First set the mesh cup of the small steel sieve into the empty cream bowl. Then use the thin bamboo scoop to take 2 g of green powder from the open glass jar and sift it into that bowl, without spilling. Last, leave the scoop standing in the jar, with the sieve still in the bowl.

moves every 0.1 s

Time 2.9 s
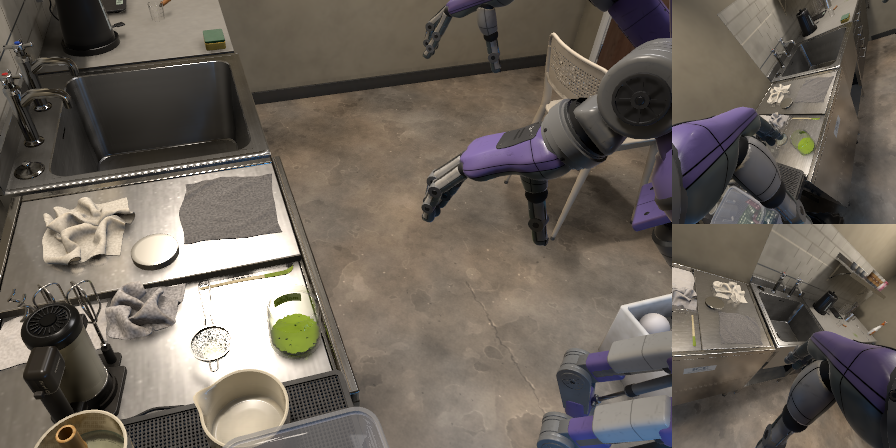C542 R552600470500600500413500550096t515488623i521606624m504606625r487607622e622580509 L543601369500600500587500451096t515512623i521394624m504394625r487393622e612592316

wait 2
Li501500500r500511501
Li502500500m501500500r500542494
Li502500500m502500500r502563467
Lm502500500r503549448
Lr502522457
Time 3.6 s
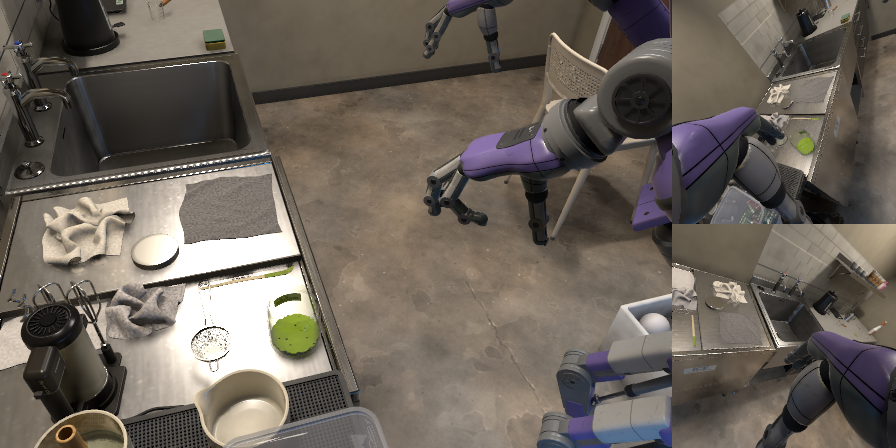C542 R552600470500600500413500550096t515488623i521606624m504606625r487607622e622580509 L543601369500600500587500451096t515512623i523394624m506394625r489457589e612592316

Lr501503478
Lr500500492
hold
R500503500 L500503500e497505499
R499509500e496512502 L499509501e491515498
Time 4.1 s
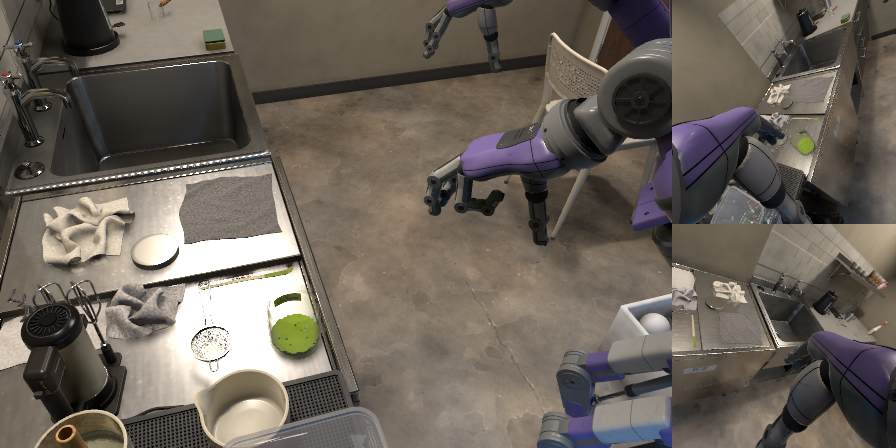C542 R553601470500600500413500550096t515488623i521606624m504606625r487607622e622580509 L543601369500600500587500451096t515512623i523394624m506394625r490460566e612592316

R498517501e493522503 L499516501e486526498
R498524501500500499500e492527504 L498523500500500499500e485533498
R500526500e494527504 L499526500e487534498
R501526500e495526504 L500526500e489533499
R500524500e495526504 L501524500e491531499
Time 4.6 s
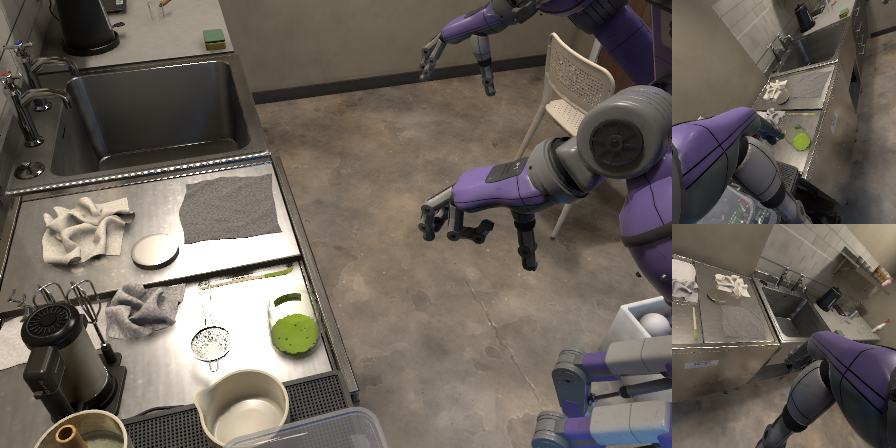C542 R552613470501600500413501550096t515488623i521606624m504606625r487607622e619593511 L542613370501600500587499451096t515512623i523394624m506394625r490460566e605608314

R500520500e496522502 L500520500e493526500
R500519500e496521502 L500519500e494524501
R500521500e496522502 L500521500e494526500
R500520500e496522502 L501520500e494526500
R500520499e496521502 L500520499e494525501
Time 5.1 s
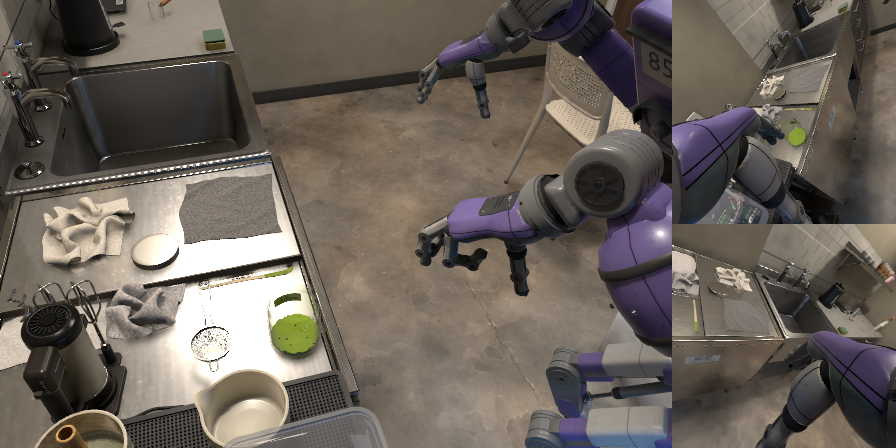C542 R552623470501600500413501550096t515488623i521606624m504606625r487607622e617604513 L543623370501600500587500451096t515512623i523394624m506394625r490460566e602622314

R501520499e496522502 L500520499e494526501
R501518499e496522502 L501519500e494525501
R501511500500500501500e497517500 L501513500500500501500e495520502
R501504500e499509500 L501505499e496511501
L501500499e498503501
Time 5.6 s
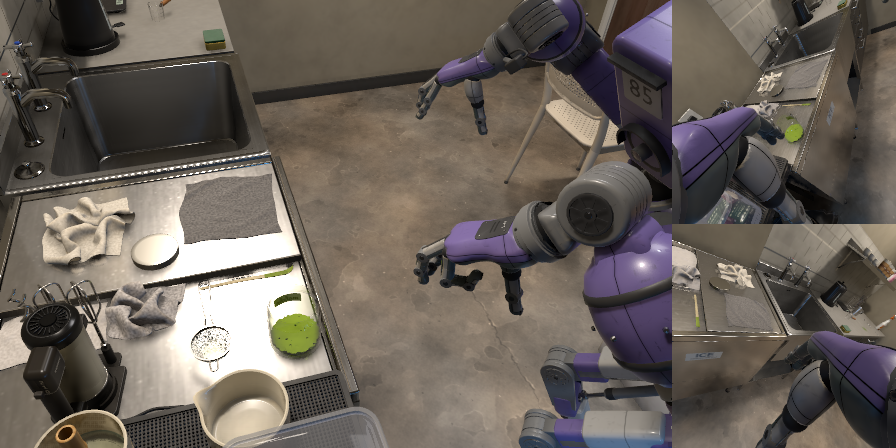C542 R552630470500600500413500550096t515488623i521606624m504606625r487607622e615613513 L543631369500600500587500451096t515512623i523394624m506394625r490460566e599633315

Le499500500
hold
hold
L493503502t500497501i500506501m500503500
L485507504500498500500t500491501i500508501m500509500
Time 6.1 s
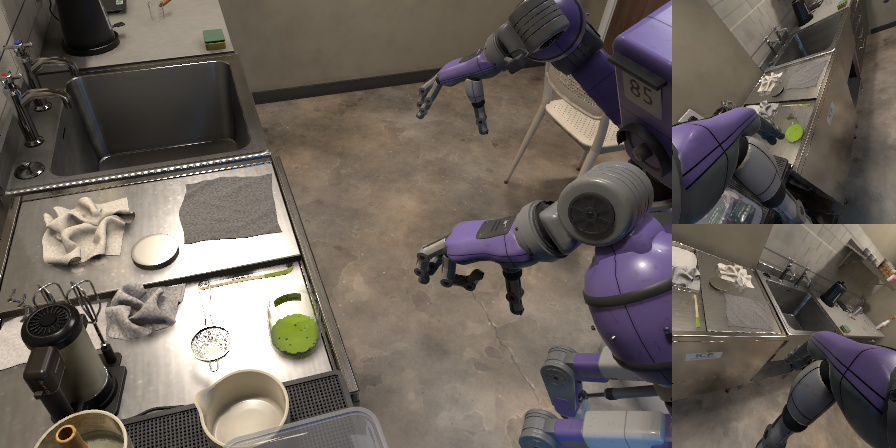C542 R553630470500600500413500550096t515488623i521606624m504606625r487607622e615613513 L542631369500600500587500451096t515512623i523396625m506395625r490460566e599633315

L471512507500497500500t500492501i501507500m500505500
L461516510500496500500i501504500m500505500
L453518511500495500500t500497500
L450520512500494500500t500490501i499506501m500507500r500499498
L448521512500494500500t500498500i500501500m500501500r500499500
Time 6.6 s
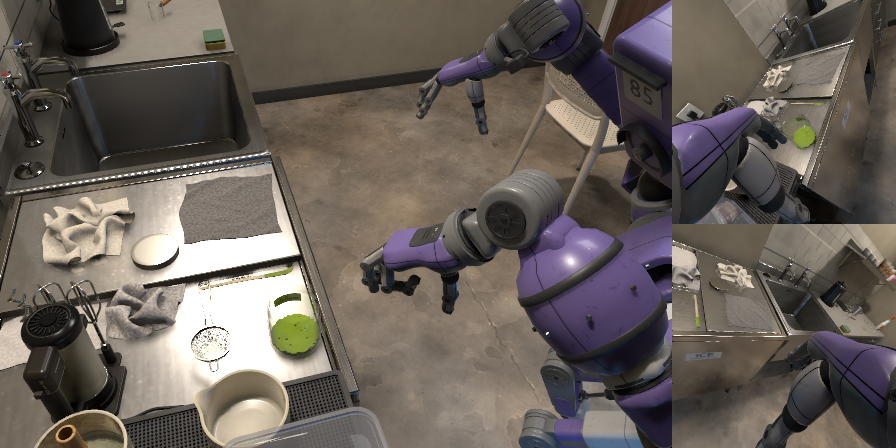C542 R552630470500600500413500550096t515488623i521606624m504606625r487607622e615613513 L523639374501600500590499457081t515500625i524406626m506404625r490460566e590629319

L448521513500494501500t500502500i500499500m500501500
L448520512500494501500m500499500r500500501
L448520512500494501500
L448520513501494502500
L447520513501494502500
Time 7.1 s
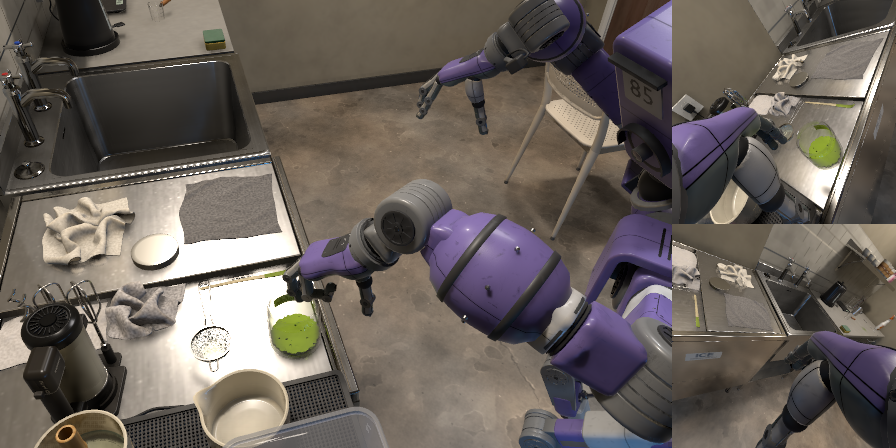C542 R553630470500600500413500550096t515488623i521606624m504606625r487607622e615613513 L497649380501600499594498467083t515502625i524405626m506404625r490459566e578619331

L449520512500494501500
L448520512500494501500
L449520513501495502500
L451520512501495502500
L455523510500495501500
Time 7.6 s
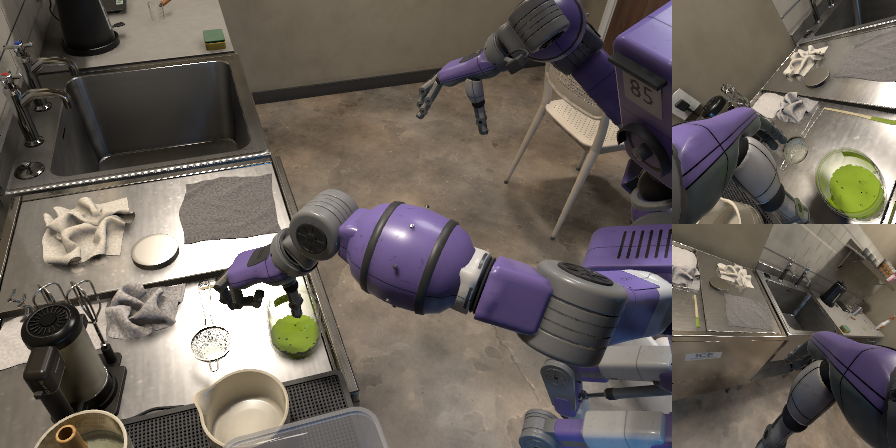C542 R553630470500600500413500550096t515488623i521606624m504606625r487607622e615613513 L471660386501600500597499476083t515502625i524405626m506404625r490459566e562616350

L461523509500496501500
L466524507500497501500
L469525506500498502500
L471524505500498502500
L473523505500498501500
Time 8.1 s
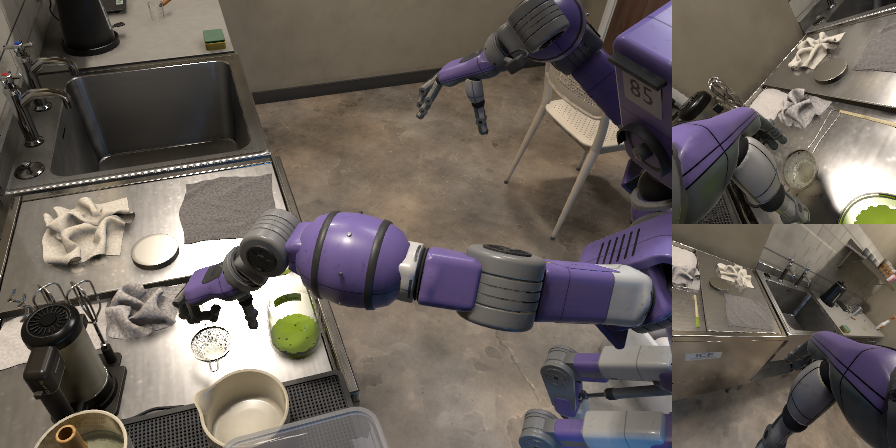C542 R552630470500600500413500550096t515488623i521606624m504606625r487607622e615613513 L454672390501600499598499481083t515502625i524405626m506404625r490459566e549626366

L479517504500498501500
L487511503
L494505501
hold
L499500500
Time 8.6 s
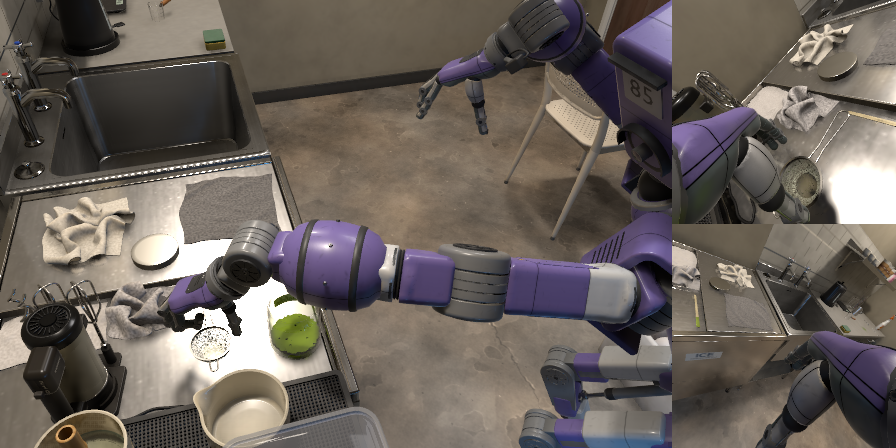C542 R552630470500600500413500550096t515488623i521606624m504606625r487607622e615613513 L448678391500600499598500483083t515502625i524405626m506404625r490459566e544634375

hold
hold
L500504500t500498500i500501500m500501500
L501508499t500496500i500502500m500502500
L502514498t500499500i500501500m500501500
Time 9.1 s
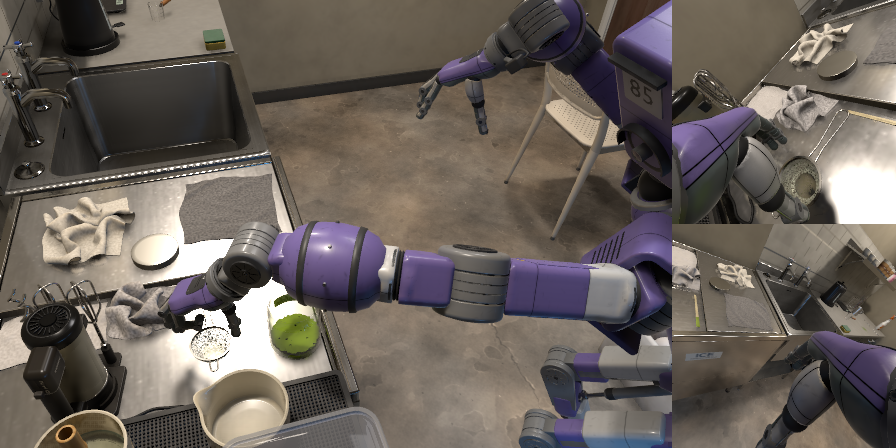C542 R552630470500600500413500550096t515488623i521606624m504606625r487607622e615613513 L448679391500600499599500483080t515500625i524406626m506405625r490459566e544634374

L502518498t500496500i500503500m500503500r500500499
L501519499t500501500i500499500m501500500r500501500
L501517499i500499500m500499500
L500512500m500499500r500500501
L500507500
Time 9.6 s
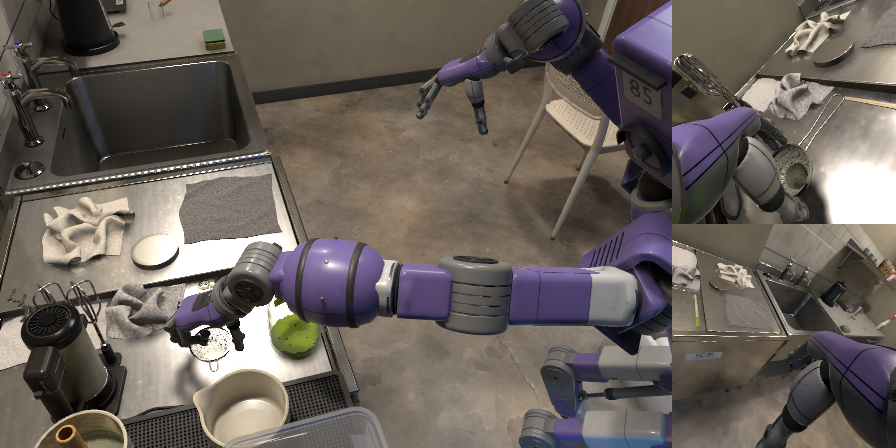C542 R552630470500600500413500550096t515488623i521606624m504606625r487607622e615613513 L448687390500600499599500483080t515500625i524406626m506406625r490460566e545635371

hold
hold
hold
Lt500496500i500505500m500506500
Lt500490500i500511500m500511500
Lt500489500i500511500m500512500
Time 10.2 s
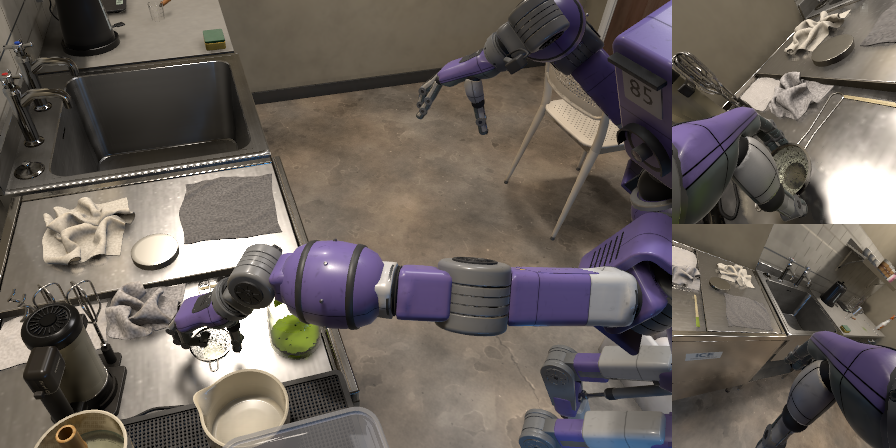C542 R552630470500600500413500550096t515488623i521606624m504606625r487607622e615613513 L448688390500600499599500483065t515494625i524414626m506414625r490460567e544636371

Lt500490500i500509500m500505500
Lt500502500i500500499m500500499
Lt500498500i500501500m500502500r500500499
Lt500492500i499503500m500505500r500500497
Lt501488499i499505500m500506499
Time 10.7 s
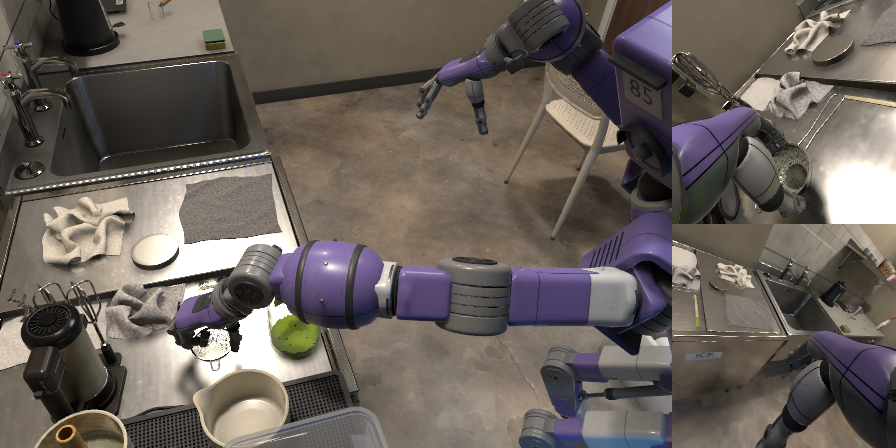C542 R552630470500600500413500550096t515488623i521606624m504606625r487607622e615613513 L448688390500600499599500483061t515492625i524416625m506416625r490460565e544636371

Lm500505499r500500497
Lt500488499i500507500m500507499r500500497
Lr500500497
Lr500500497
Lr500499497
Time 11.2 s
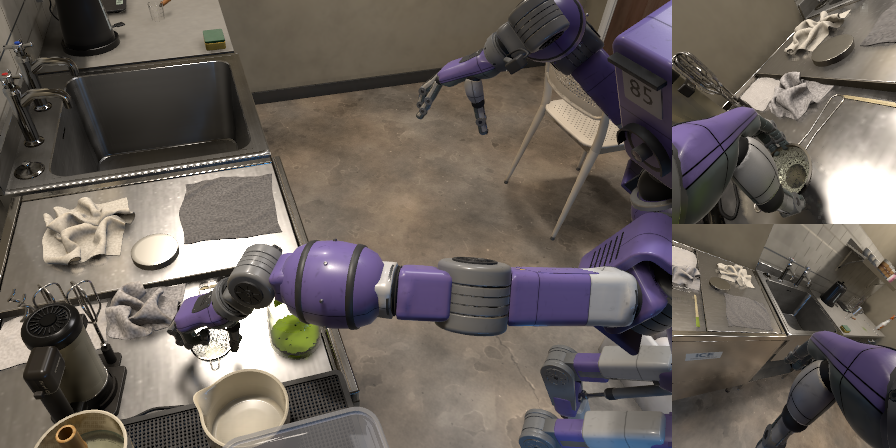C542 R552630470500600500413500550096t515488623i521606624m504606625r487607622e615613513 L448688390500600499599500483059t515491624i524417626m506417625r490460560e544636371

hold
Lr500499497
hold
L500498500
L501495500r500499499
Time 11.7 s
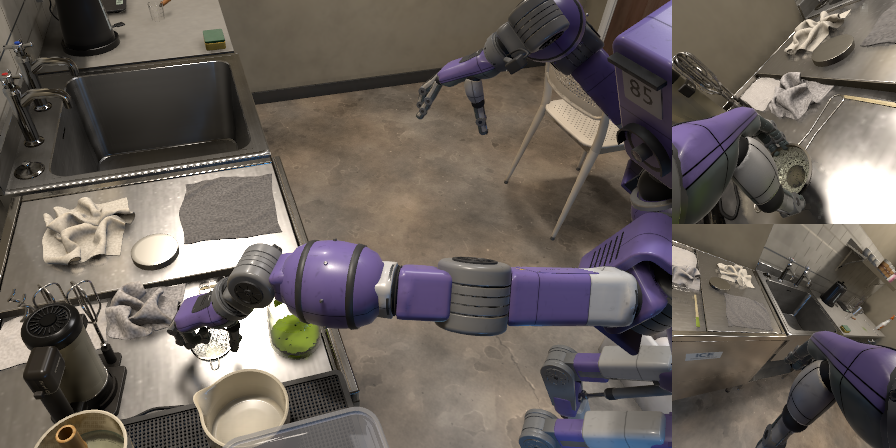C542 R552630470500600500413500550096t515488623i521606624m504606625r487607622e615613513 L448688390500600499599500483059t515491624i524417626m506417625r490458556e544636371

L502487500
L504477499500499500500
L508467498
L512459497500499500500
L515455495500498499500e513473492
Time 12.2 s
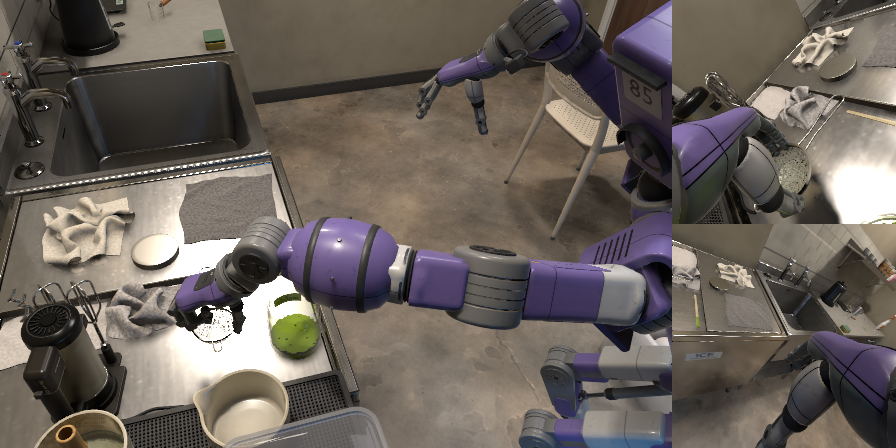C542 R552630470500600500413500550096t515488623i521606624m504606625r487607622e615613513 L452672389500600500599500484059t515491624i524417626m506417625r490457556e547628368

L516454495500498499500e513473495
L515457490500496500500
L515463482500492500500
L513474470500486499500
L512485460500481499500
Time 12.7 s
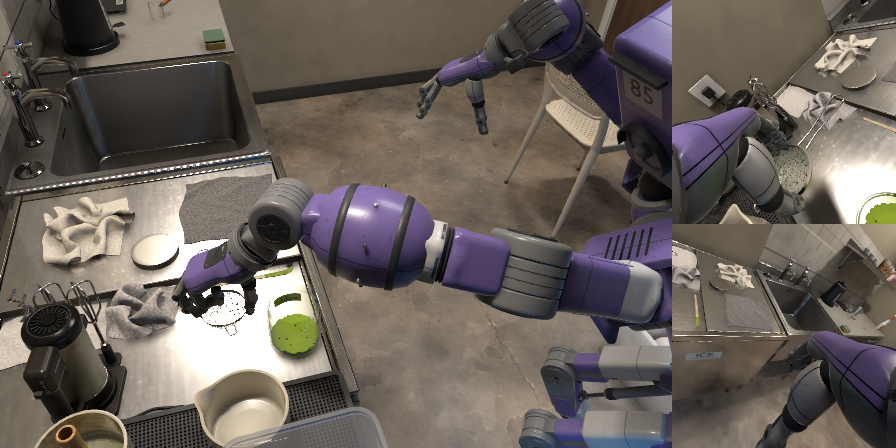C542 R553630470500600500413500550096t515488623i521606624m504606625r487607622e615613513 L459654380500600500600500499059t515491624i524417626m506417625r490457556e555617363

L511493453500479500500
L512496452500479500500
L514498455500482500500
R500500500 L517500458499484500500t501488500r500499500
L518503461499487500500
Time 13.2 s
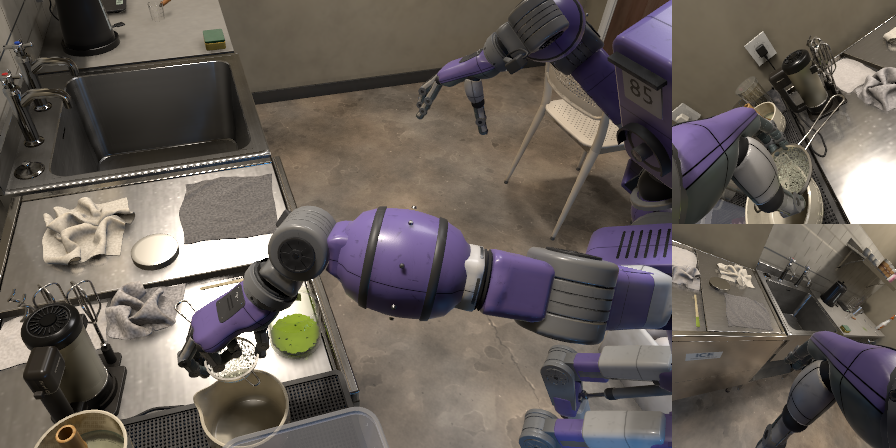C542 R552630470500600500413500550096t515488623i521606624m504606625r487607622e615613513 L466653357500600500595500532060t515491624i524417626m506417625r490457556e563613352

L518503466500489499500
L516503471500491499500
L511502479500494499500
L506501488499497500500
L502501496
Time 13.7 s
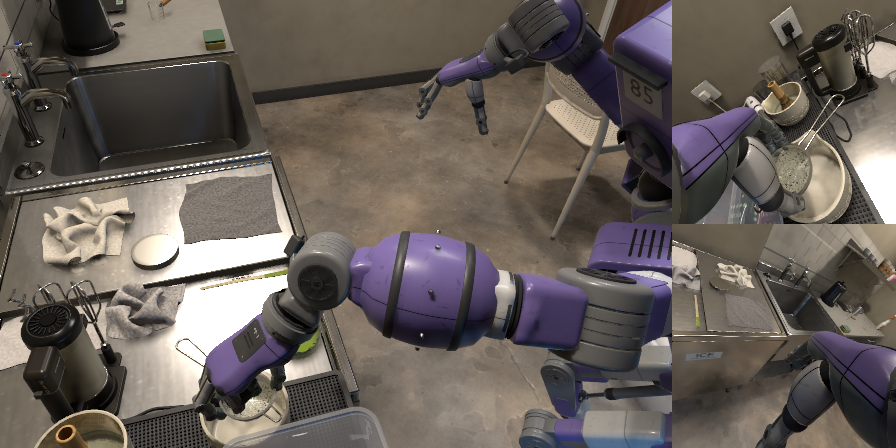C542 R552630470500600500413500550096t515488623i521606624m504606625r487607622e615613513 L472654346500600500591500542060t515491625i524417626m506417625r490457556e568613344

hold
L500500500
hold
hold
L500503500e501497502
L500508500e501499500
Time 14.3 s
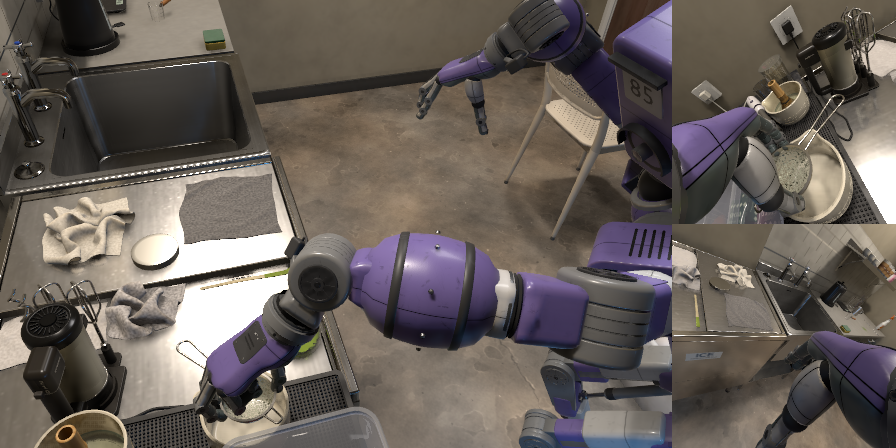C542 R552630470500600500413500550096t515488623i521606624m504606625r487607622e615613513 L472655345500600499591500542060t515491625i524417626m506417625r490457556e569613344

L500513500
L500517500
L500517500
L500514500
L501510500
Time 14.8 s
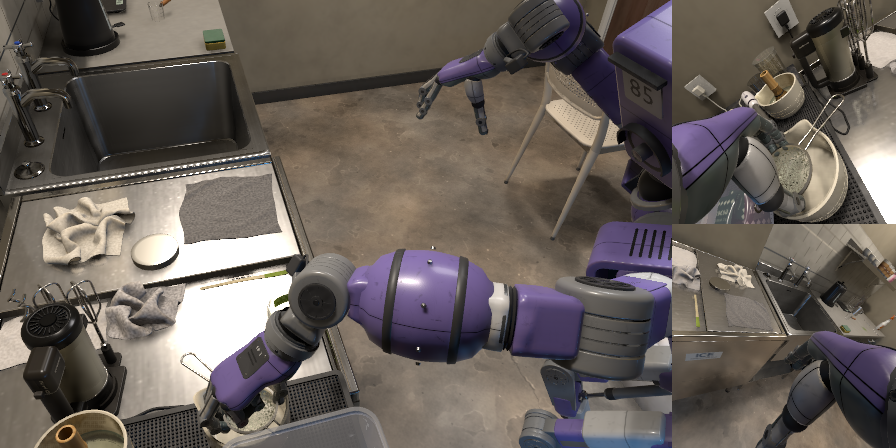C542 R552630470500600500413500550096t515488623i521606624m504606625r487607622e615613513 L472663345500600499591500542060t515491625i524417626m506417625r490457556e569615342

L500506500
L500502500
L500501500
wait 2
Lt501494500i499503500m500503500
Lt499500500i500501500m500501500
Lt500501500i500499500m500499500
Lt500502500i500498500m500498500
Lt500502500i500498500m500498500
Lt500503500i500497500m500497500
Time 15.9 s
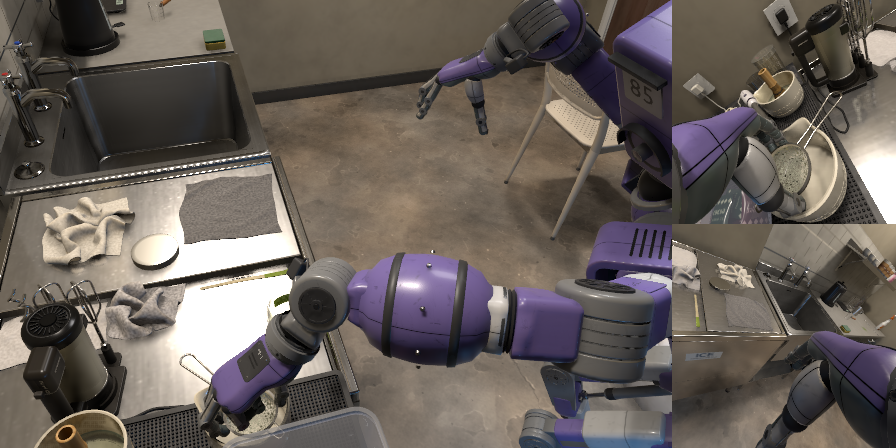C542 R552630470500600500413500550096t515488623i521606624m504606625r487607622e615613513 L472664345500600500591500542064t515493625i524415626m506414625r490457556e569615342

Lt500506500i500495500m500495500r500502504
Lt500507500r500503506
Lt500507500m500496500r500503507
Lt499508499m500496500r500501505
Lt499509499m500495500r500500504
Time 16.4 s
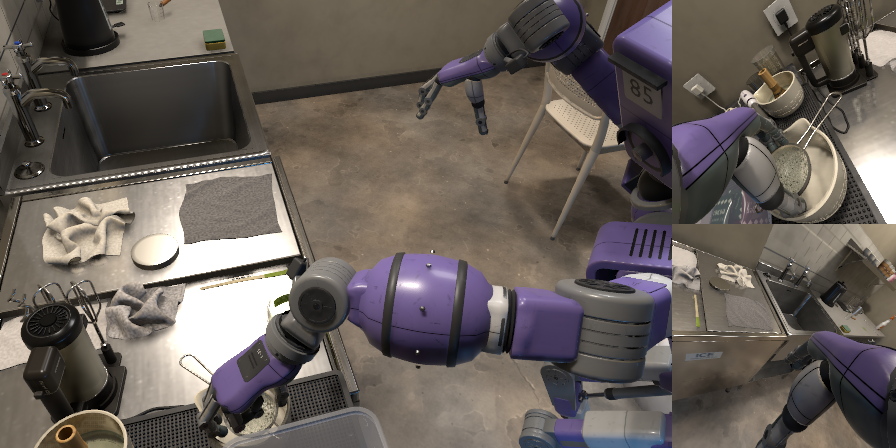C542 R552630470500600500413500550096t515488623i521606624m504606625r487607622e615613513 L472664345500600499591500542068t515494625i524410626m506412625r490460564e569615342

hold
Lt500510499m500495500
Lt500511498m500494500
L501499500
L501497500t500512498m500493500
L500492500t500513498
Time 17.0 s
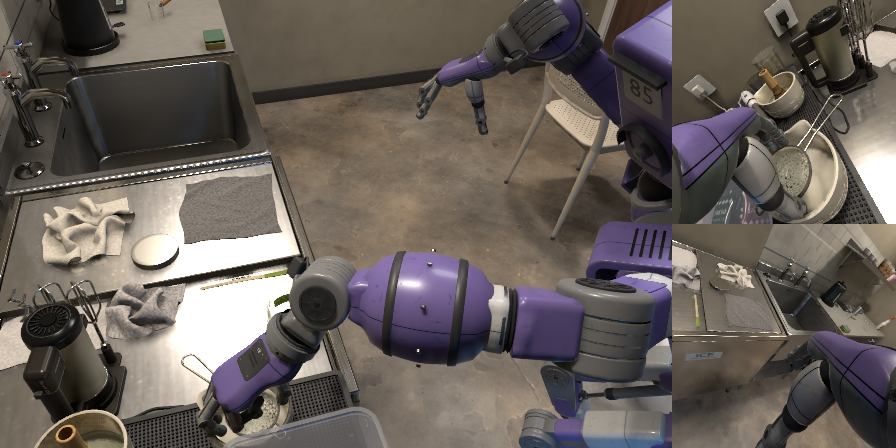C542 R552630470500600500413500550096t515488623i521606624m504606625r487607622e615613513 L472663345500600499591500542072t515497624i524410626m507411625r490460566e569615342

L500486500i499500500m500493500
L500479500t499504499m500496500
L500474500t500494501i500501500m500504500
L500475501t500486502i500503500m500508500r500500498
L500481500t500495501i500499500m500501500r500500501
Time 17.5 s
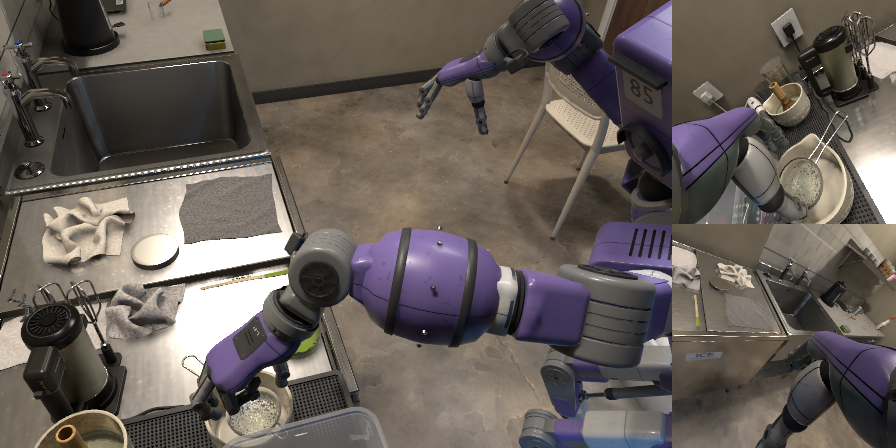C542 R552630470500600500413500550096t515488623i521606624m504606625r487607622e615613513 L472652346500600500591500542069t515496625i524412626m507411625r490460565e569613344

L500489500t500497500i500499500m500501500r500500501
L500495500t500502500i500498500m500499500
hold
Lt500501500
hold
Li500499500
Lt500504500i498495500m499513497
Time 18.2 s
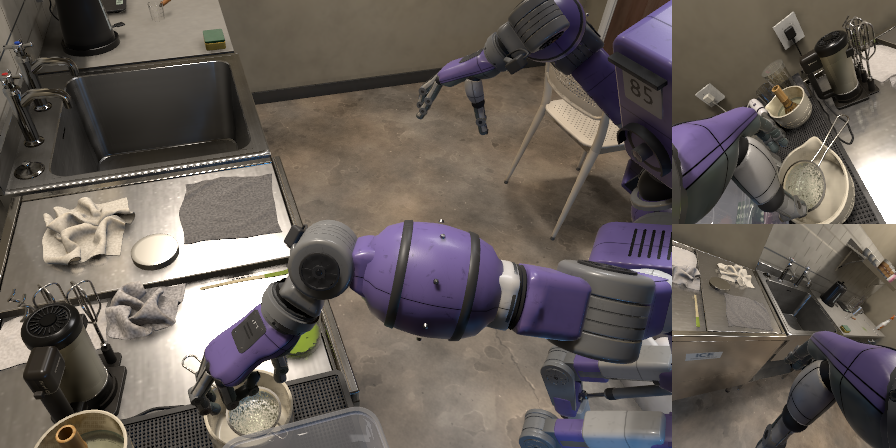C542 R552630470500600500413500550096t515488623i521606624m504606625r487607622e615613513 L472650346500600499591500542072t515497625i524409626m507411625r490460566e569612345

Lt500509500i495490500m498535481
Lt500512499i494490499m499541462
Li494491498m501529459
Lt500507498
Lt500504499
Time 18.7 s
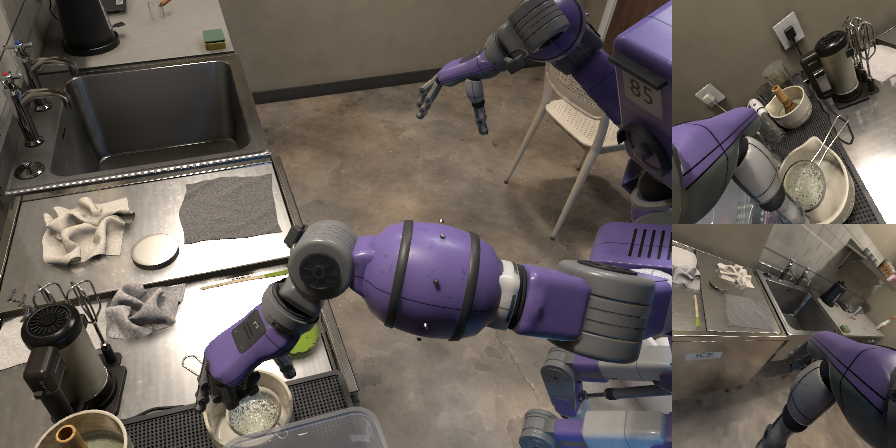C542 R552630470500600500413500550096t515488623i521606624m504606625r487607622e615613513 L472650346500600499591500542070t515510623i516395624m506456580r490460566e569612345

Lm500501494
Lm500500495
Lt500493502i499502501
L498501506500502500500t500490502i499507502
L497503514500505500500t500492501i500511501
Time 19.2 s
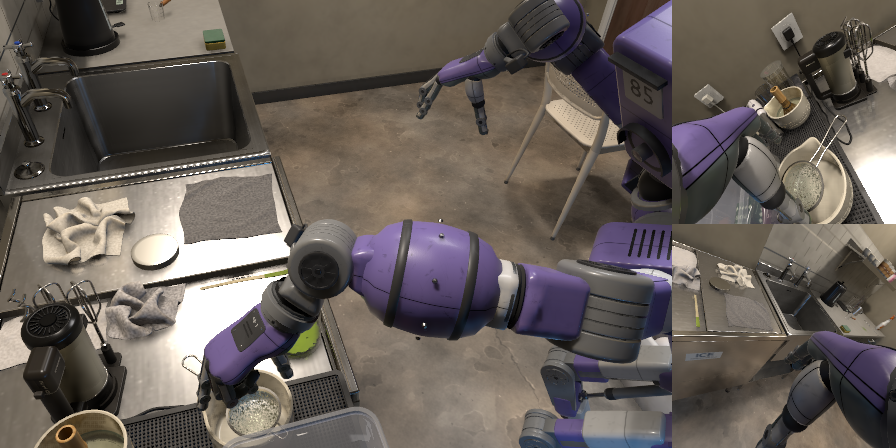C542 R553630470500600500413500550096t515488623i521606624m504606625r487607622e615613513 L472650347500600499591500541061t515504625i515400625m506457574r490460566e568612345

L494506527500511500500t500496500i500507501
L491507538500517500500t500497500i500504500
L489509546500520500500t500496500i500503500
L489510550501521500500t500499500i500501500
L489511553501522500500t500495501i500505501m500500499r500500499
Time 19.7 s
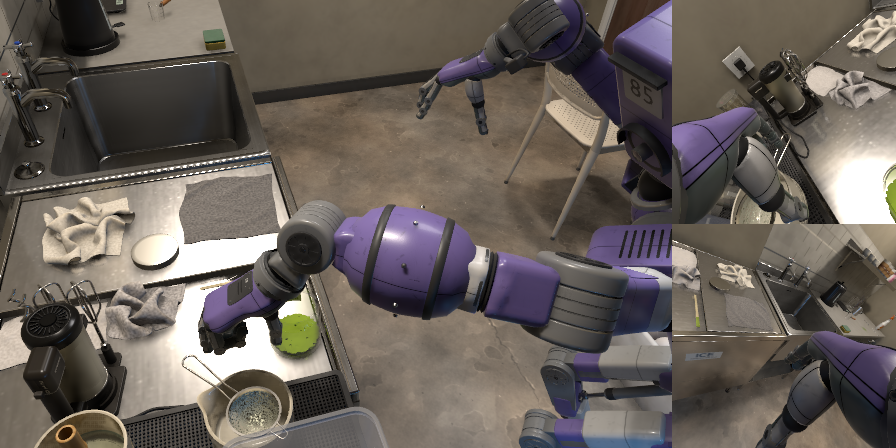C542 R552630470500600500413500550096t515488623i521606624m504606625r487607622e615613513 L467655369500600500599500510053t515500625i515407626m506457574r490460566e564613350

L489510552501522500500t500501500i500499500m500499500r500501500
L488510552501522500500t500497500i500503500m500500499r500500499
L488511552501522500500t500493500i500507500m500500497r500500497
L488511552500522500500t500490500i500510500
L489511552500522500500t500502499i500497499m500500502r500500501
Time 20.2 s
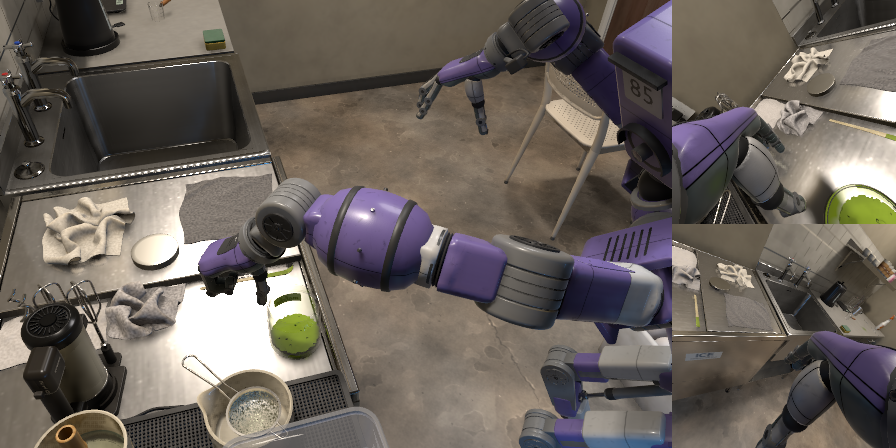C542 R552630470500600500413500550096t515488623i521606624m504606625r487607622e615613513 L461660395501600499596499471040t515491625i515416626m506456571r490460563e555618361

L490514548501520501500r500500503
L492518540501517501500
L494524533501515500500t500503500
L496527528501512500500
L497530525500511500500
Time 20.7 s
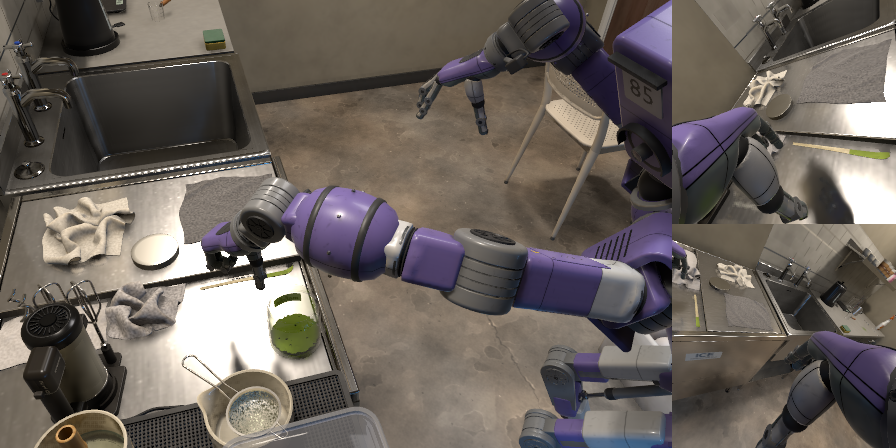C542 R552630470500600500413500550096t515488623i521606624m504606625r487607622e615613513 L458671414501600500584499447051t515498624i515409625m506456574r490460566e547627373

L498530523500510501500
L498530522500510500500
L498527521501509500500
L498522517501507500500
L499514510500504501500
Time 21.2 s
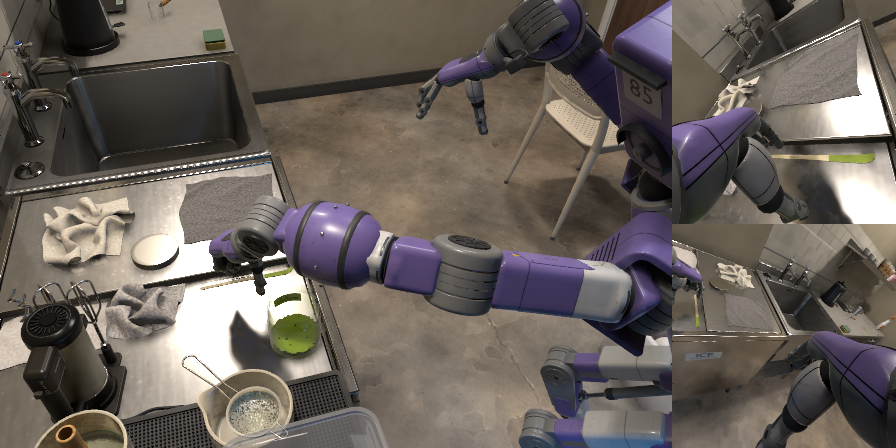C542 R552630470500600500413500550096t515488623i521606624m504606625r487607622e615613513 L457684424500600500575500434051t515498624i515409625m506456574r490460566e543636380

L500506505
L500502502
hold
hold
L500502499
L499505499
